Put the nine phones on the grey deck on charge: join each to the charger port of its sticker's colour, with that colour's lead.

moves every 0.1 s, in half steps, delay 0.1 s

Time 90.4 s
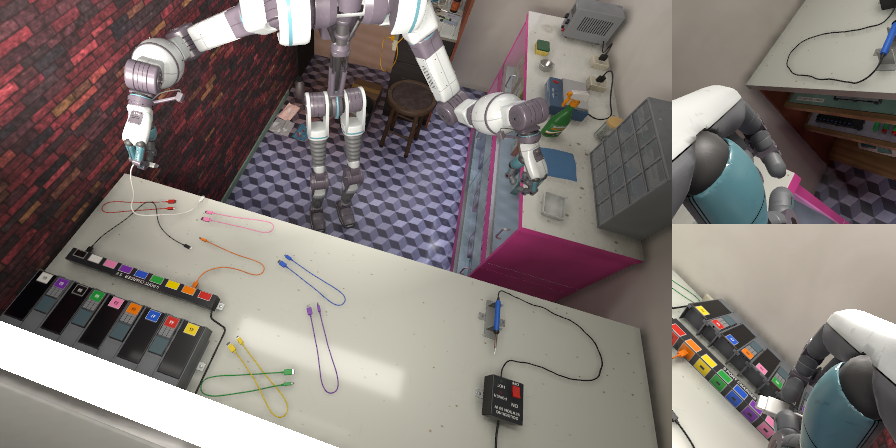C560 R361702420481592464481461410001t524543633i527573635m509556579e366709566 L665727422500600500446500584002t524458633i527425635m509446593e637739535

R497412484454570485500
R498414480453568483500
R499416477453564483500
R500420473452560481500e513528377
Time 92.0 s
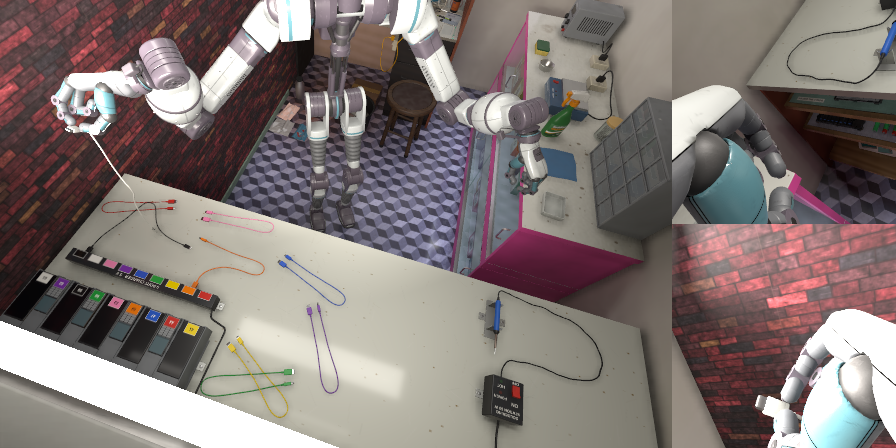C560 R358645392455563437411477540001t524543634i527573635m509556579e385712475 L664727422501600500446500584002t524458633i527425635m509446593e637739535

R499478469494508494500e549490441
R497488484495504497500
hold
hold
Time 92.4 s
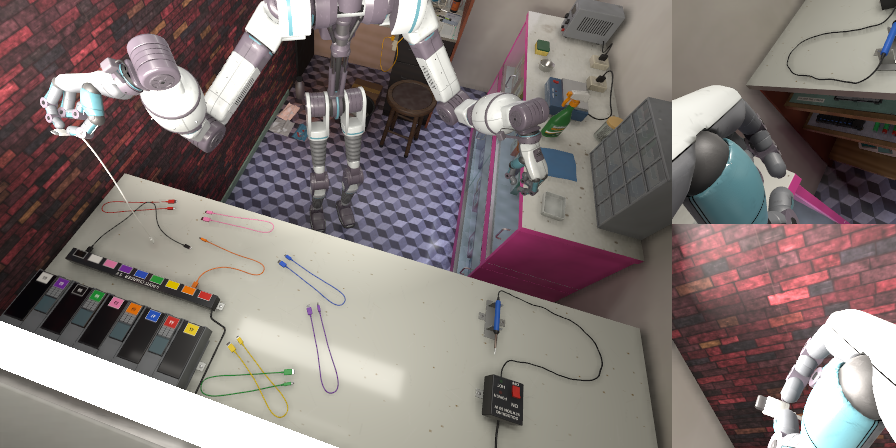C560 R358640385455563437413484546001t524543634i527573635m509556579e396711462 L665727422500600500446500584002t524458633i527425635m509446593e637739535

hold
hold
R502500499
hold
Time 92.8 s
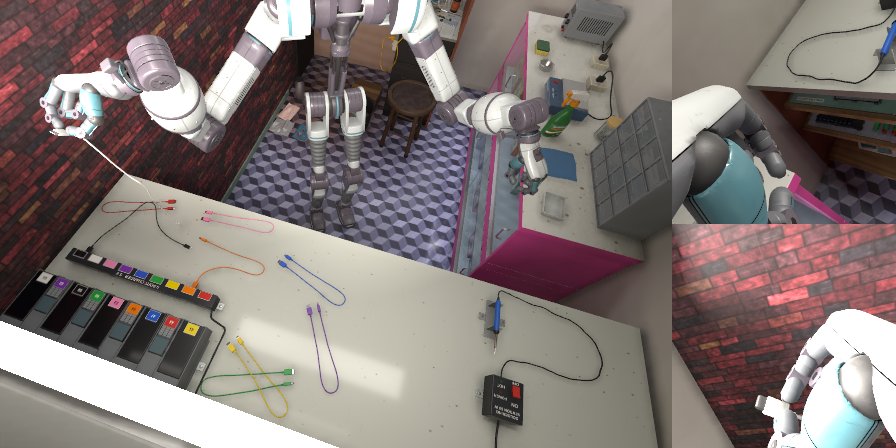C560 R358640385455563436413484546001t524543634i527573635m509556579e396711462 L665727422500600500446500584002t524458633i527425635m509446593e637739535

hold
R500502500
hold
hold
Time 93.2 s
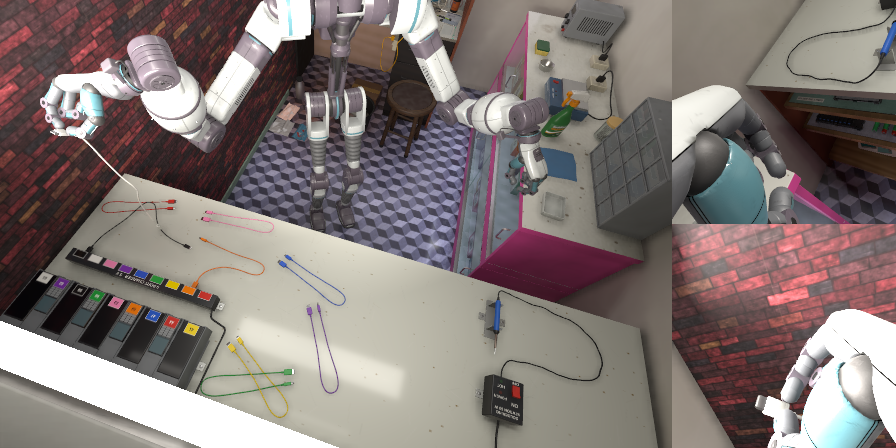C560 R358641385455563436413484546001t524543634i527573635m509556579e396711462 L665727422500600500446500584002t524458633i527425635m509446593e637739535

hold
R498522501e523524499
R494550502e553554503
R489584499e594584507
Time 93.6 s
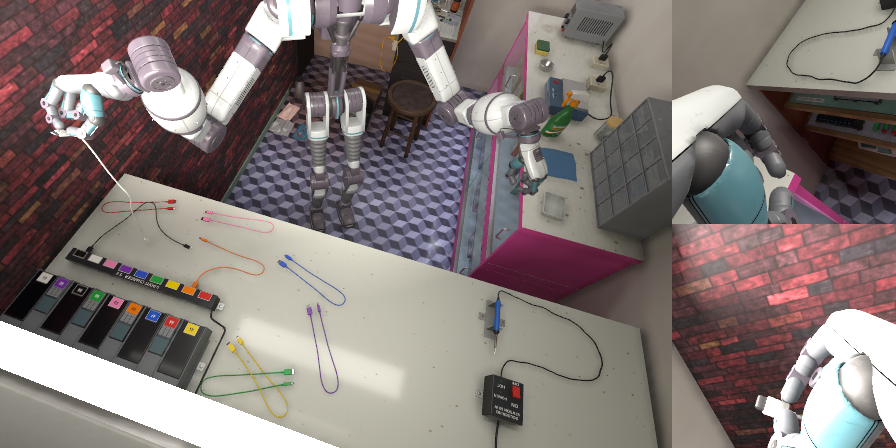C560 R358644385455563436413485546001t524543634i527573635m509556579e401717463 L665727422500600500446500584002t524458633i527425635m509446593e637740535

R484602501501502502500e628596507
R480622502508502498500e613586520
R475630501515502493500e560564540
R464626505520504490500e518542545
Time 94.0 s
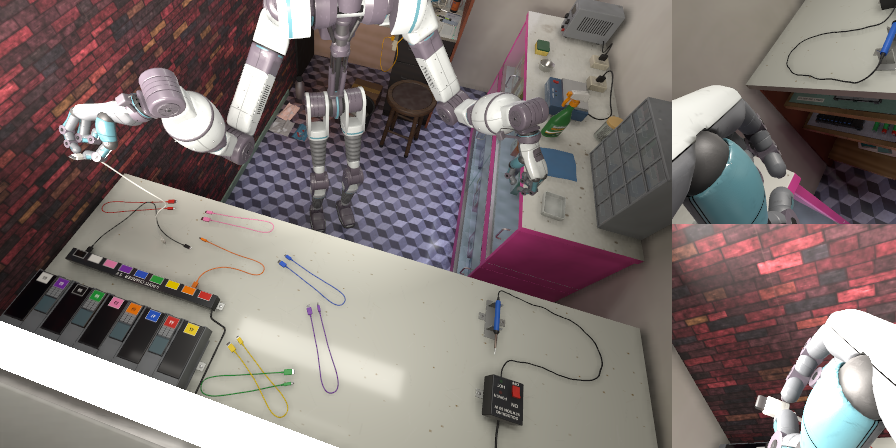C560 R355663385456565438412485545001t524543634i527573635m509556579e419731465 L665728422500600500446500584002t524458633i527425635m509446593e637740535

R456628505525504486500e503528539
R453628502528502483500e497520530
R453622502528502483500e492512523
R451622503528502483500e490510522
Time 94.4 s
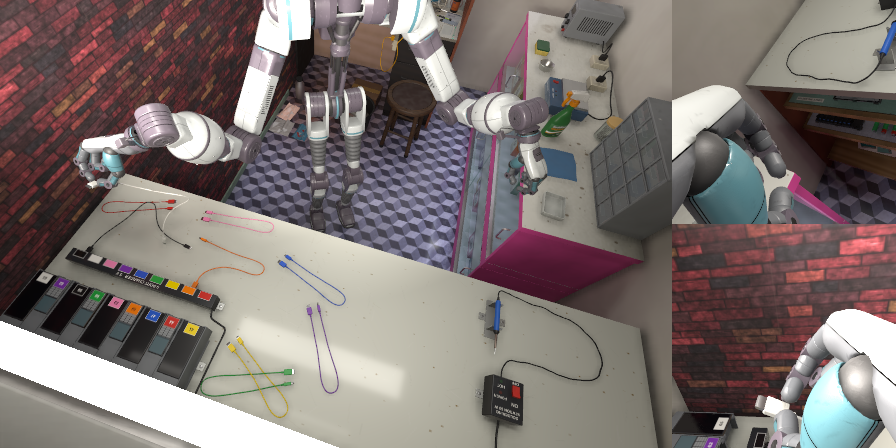C560 R346691387463579451411486544001t524543634i527573635m509556579e421738473 L664727422500600500447500584002t524458633i527425635m509446593e637739535

R449620503526500482500e488506516
R447618504526500482500e485502513
R447622504526500482500e484498509
R447622504523500480500e482494503
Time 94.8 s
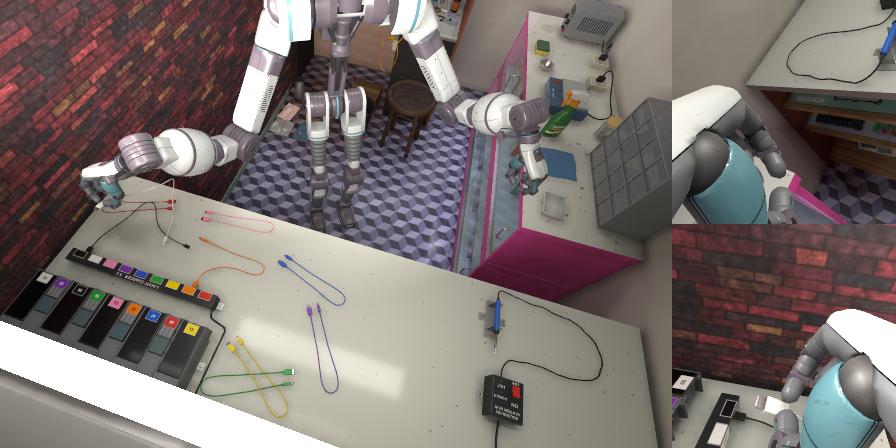C560 R336719388474591468410489542001t524543634i527573635m509556579e419739477 L665727422500600500446500584002t524458633i527425635m509446593e637739535

R447622504523500480500e479488498
R448622499523500480500e474482491
R446618496521500481500
R452610487513500488500
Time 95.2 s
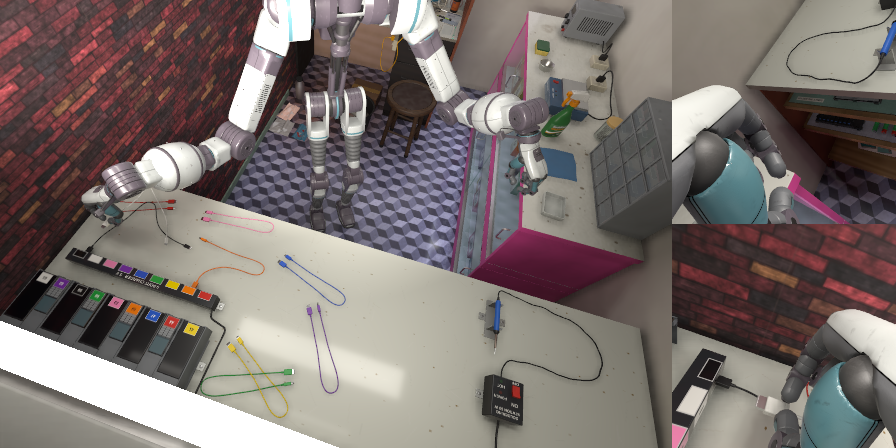C560 R325746389488598486409495540001t524543634i527573635m509556579e414737476 L665727422500600500446500584002t524458633i527425635m509446593e637739535

R458596479
R468576470t503512494
R475556466
R481534466
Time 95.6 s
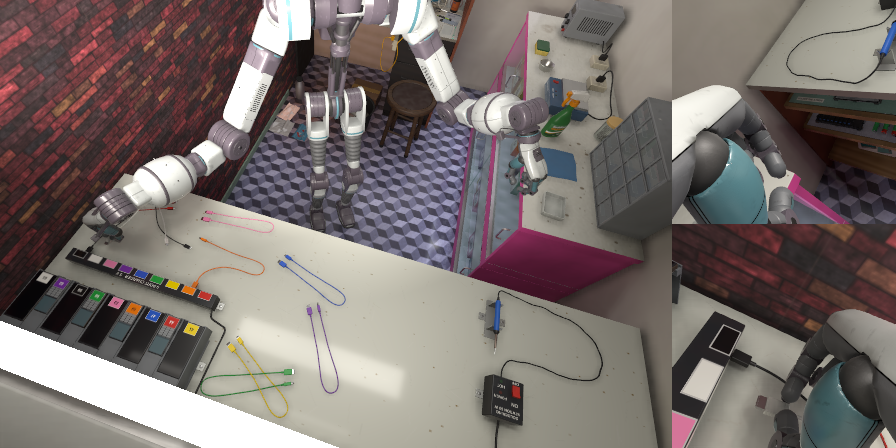C560 R317768386494600493408498540001t525543634i527573635m509556579e411732472 L664727422500600500446500584002t524458633i527425635m509446593e637740535

R489522472
R495510483
R498500494498500501500
hold
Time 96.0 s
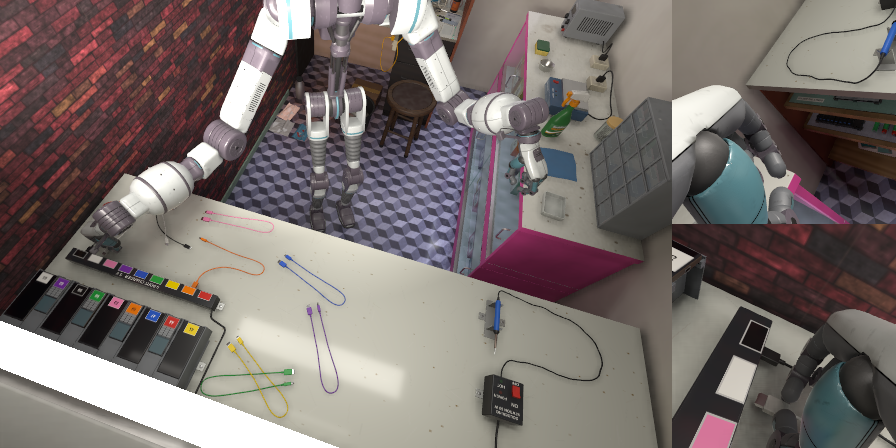C560 R314774380494599492408497540001t526543634i527573635m509556579e409728468 L665727422500600500446500584002t524458633i527425635m509446593e637739535

R500498500
hold
R496496495499494498500
R493492492498484494500
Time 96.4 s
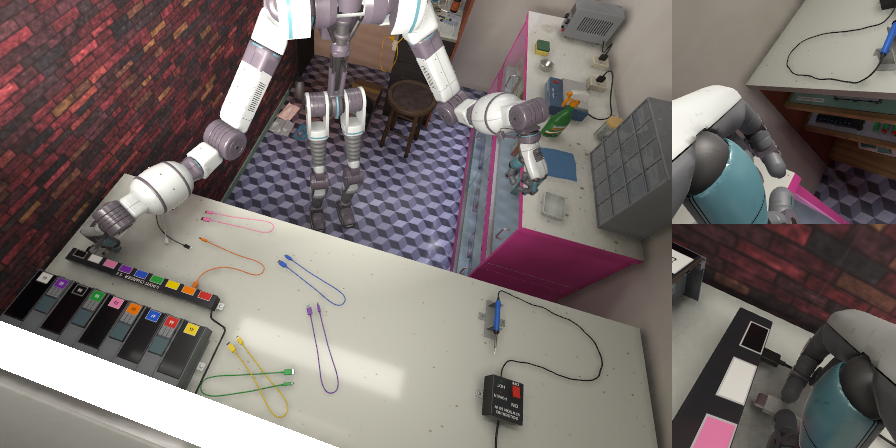C560 R314773380494599492408498540001t526543634i527573635m509556579e409728468 L665727422500600500446500584002t524458633i527425635m509446593e637739535

R491490492498486494500
R496496493
R498504494
R501510498500498500500
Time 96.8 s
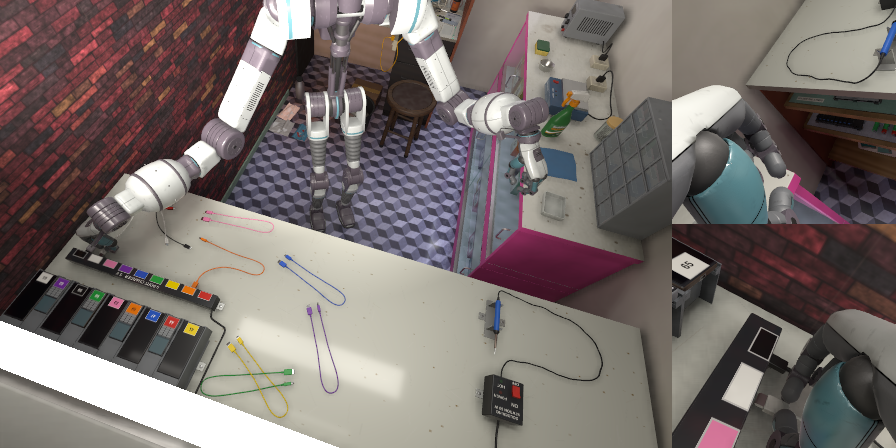C560 R313772378498600490406501533001t526543634i527573635m509556579e408727468 L665727422500600500446500584002t524458633i527425635m509446593e637739535

hold
R500504500
hold
R500500500
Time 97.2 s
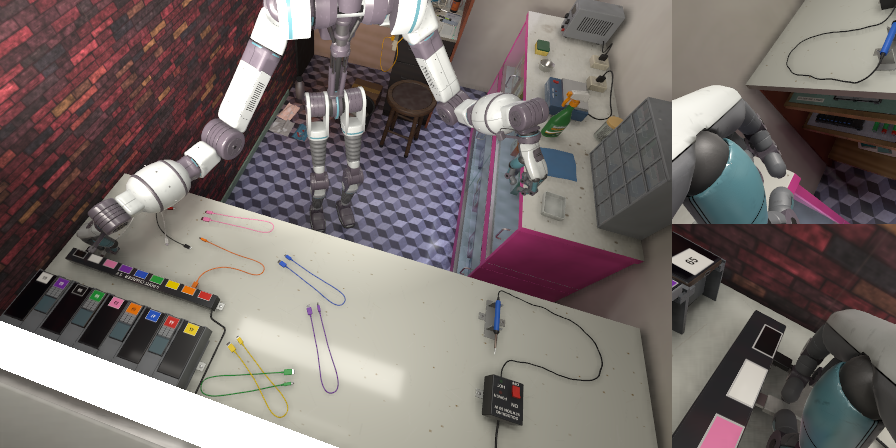C560 R313773378498600490405501532001t526543634i527573635m509556579e408727468 L665727422500600500446500584002t524458633i527425635m509446593e637739535

hold
hold
hold
hold
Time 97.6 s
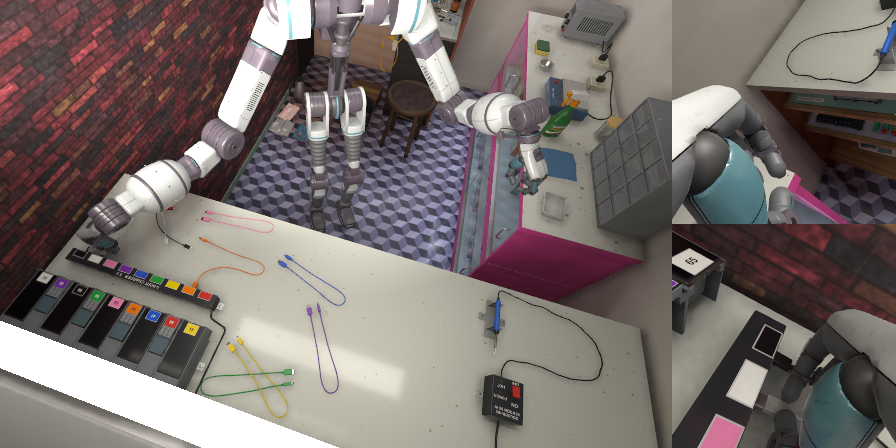C560 R313773378498600490405501532001t526543634i527573635m509556579e408727468 L665727422500600500446500584002t524458633i527425635m509446593e637739535

hold
hold
R499500498501502496500
R501500498504504493500
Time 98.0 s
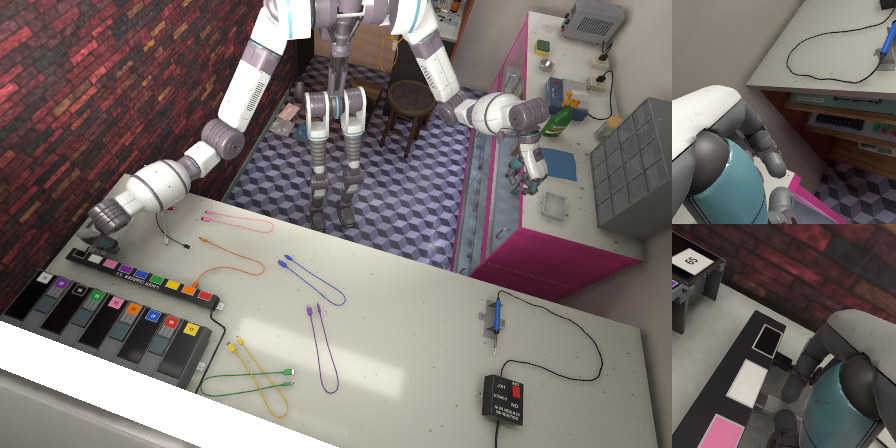C560 R313773378498600490405501532001t526543634i527573635m509556579e408727468 L665727422500600500446500584002t524458633i527425635m509446593e637739535

R499498496t501513494
R499500496
R497500497
R498498494
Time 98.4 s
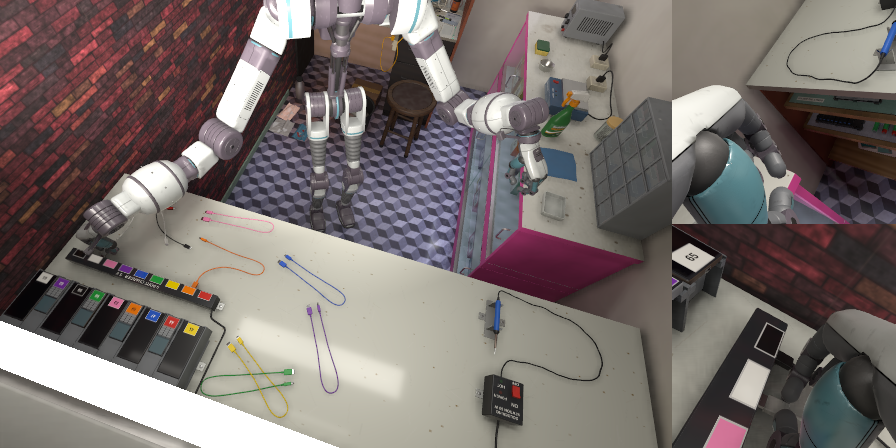C560 R313774378501600492406504534001t525543634i527573635m509556579e407724466 L665727422500600500446500584002t524458633i527425635m509446593e637739535

hold
hold
hold
hold
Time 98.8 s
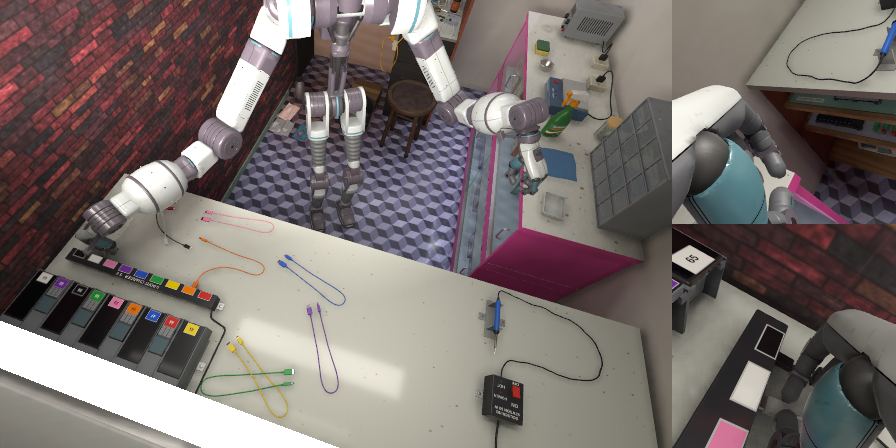C560 R313773377501600492406503534001t525543634i527573635m509556579e407724465 L665727422500600500447500584002t524458633i527425635m509446593e637739535

hold
hold
hold
hold
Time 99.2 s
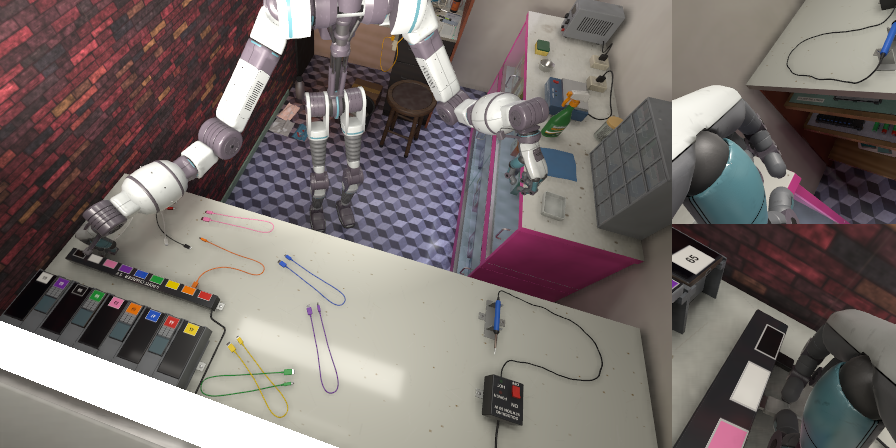C560 R313773377501600492406503534001t525543634i527574635m509556579e407724465 L665727422500600500446500584002t524458633i527425635m509446593e637739535

hold
hold
R501500496500506492500t502514492i502486492
R500500494500510487500t503521488i504480488
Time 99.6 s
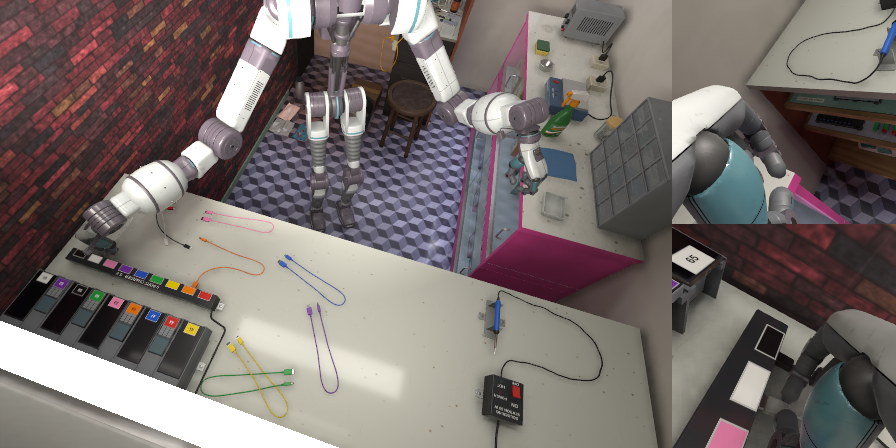C560 R313773377501600492406504534001t525543634i527574635m509556579e406723464 L665727422500600500446500584002t524458633i527425635m509446593e637739535

R500500494501508496500t503523487i504479487
R502502493504502505500i505478487
R501502491t504523486
R501500489500500500500
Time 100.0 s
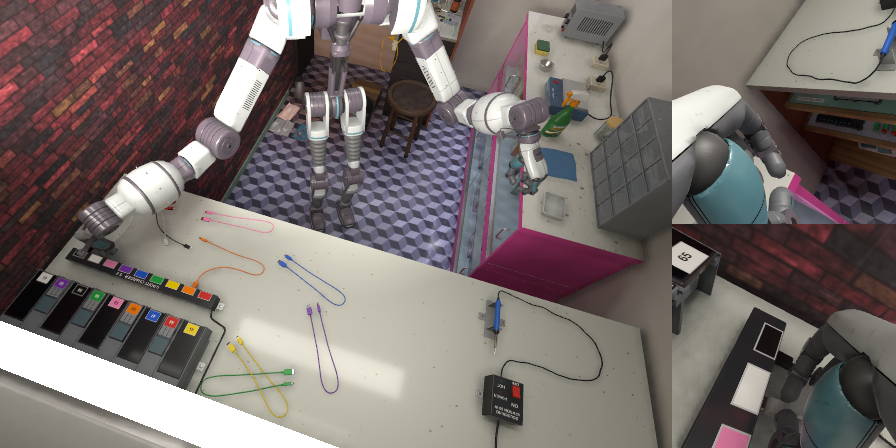C560 R313773377503600493408505539001t524543634i527574636m509556579e406721462 L665727422500600500446500584002t524458633i527425635m509446593e637739535

R501502489
R500504487
R500504487
R500504485
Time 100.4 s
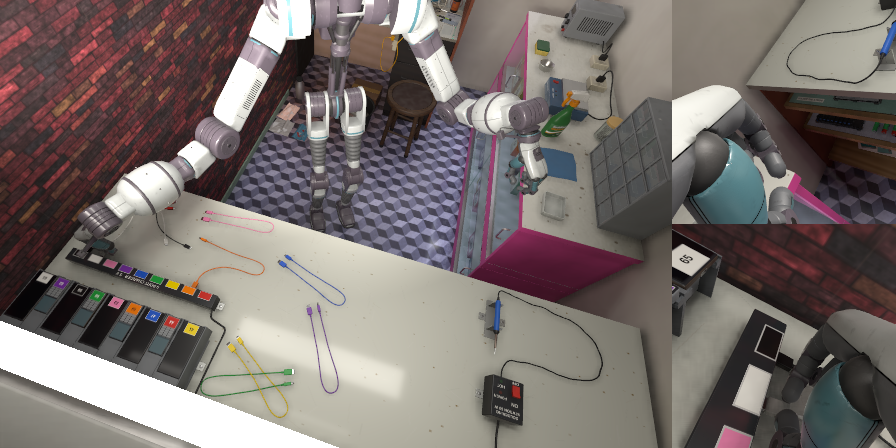C560 R313773377503600493408506539001t524544634i527574636m509556579e406720462 L665727422500600500447500585002t524458633i527425635m509446593e637739535

R501504489
hold
hold
hold
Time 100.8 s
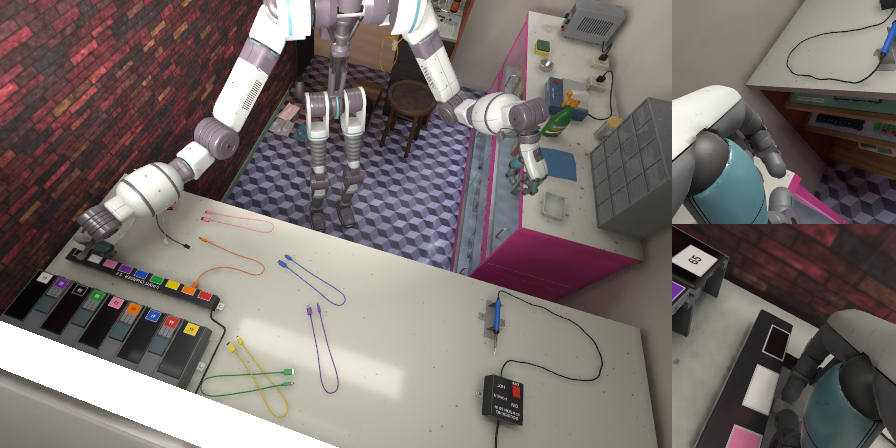C560 R313773375503600493408506539001t524544634i527574636m509556579e406719461 L665727422500600500446500584002t524458633i527425635m509446593e637739535

hold
hold
R502502499t503517491i504483490
Rt501506497i501494497
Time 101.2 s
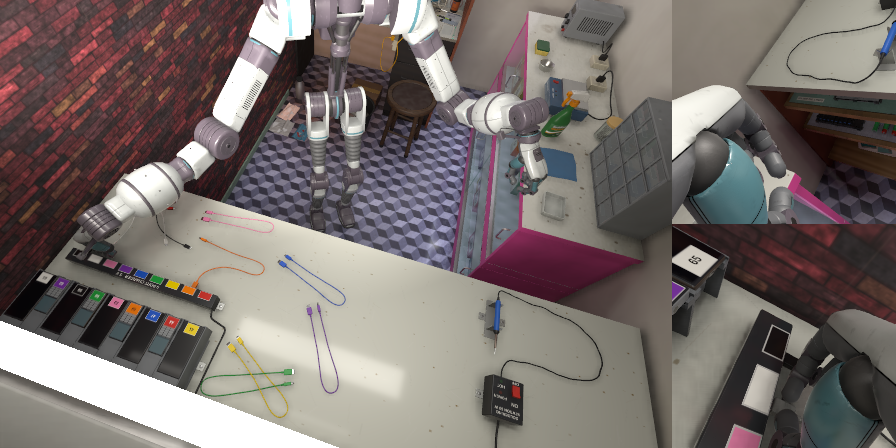C560 R313773375503600493408506539001t524544634i527574636m509556579e406719461 L665727422500600500446500584002t524458633i527425635m509446593e637739535

Rt499499500i499500500
Ri497501500
Rt500498500i499502500
Rt500498500i499502500
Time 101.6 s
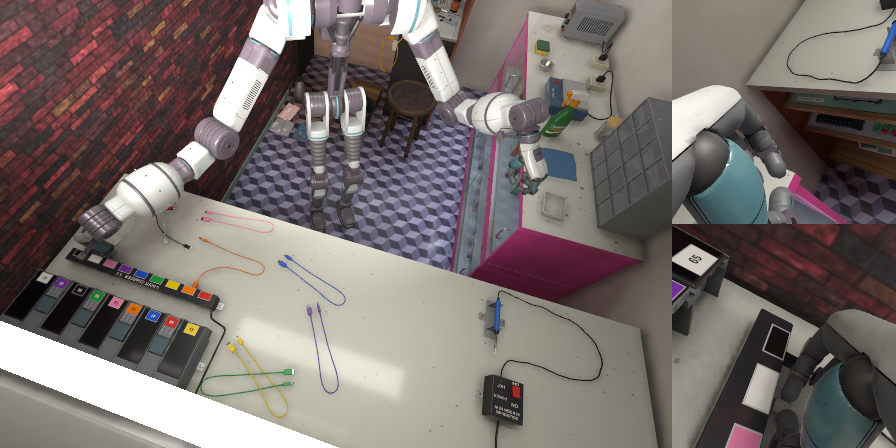C560 R313773375504600493408506539001t524543634i527574636m509556579e406719461 L665727422500600500446500584002t524458633i527425635m509446593e637739535

Rt500497500i499503500
Ri499501500m500499503
R499500502m500499507
R502502512498502507500m500500507
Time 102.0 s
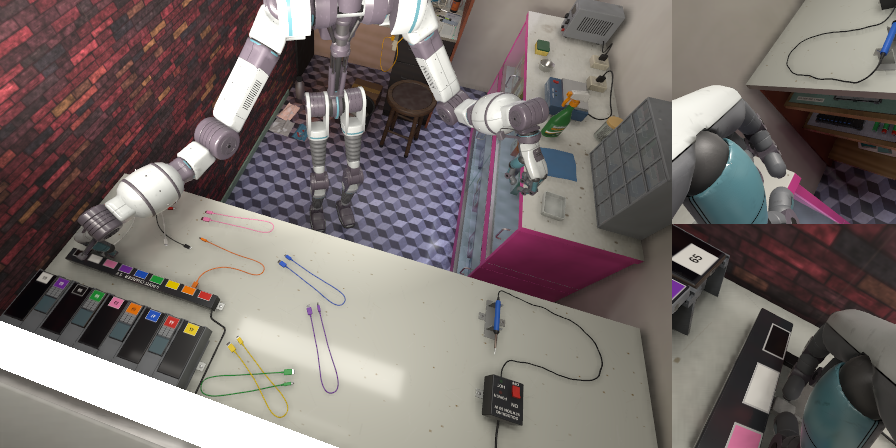C560 R313773375504600493408506539005t524541634i526577636m509555580e406719461 L665727422500600500446500584002t524458633i527425635m509446593e637739535

R507506523494504514500m500500508
R509516529495504512500i500499499m500500507
R504518526
R500512515m499500503
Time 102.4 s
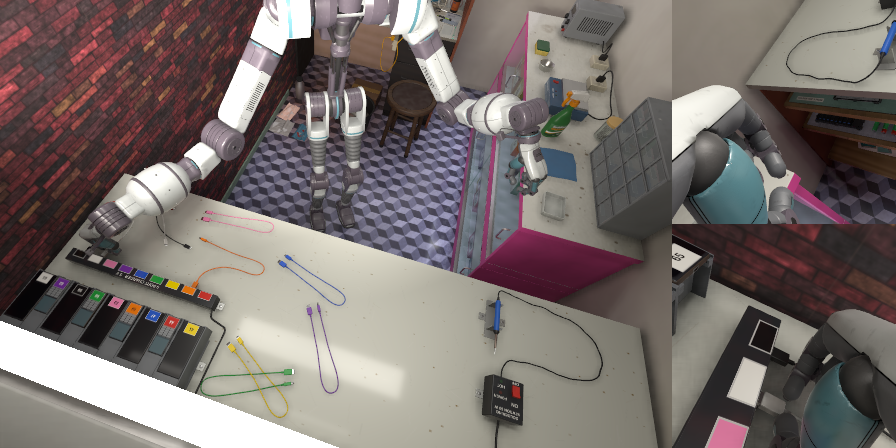C560 R314775379497599490409501541005t524540634i526577636m509555590e409727467 L665728422500600500446500584002t524458633i527425635m509446593e637740535

hold
hold
Rt500502499i500498500
Rt500505499i500495500
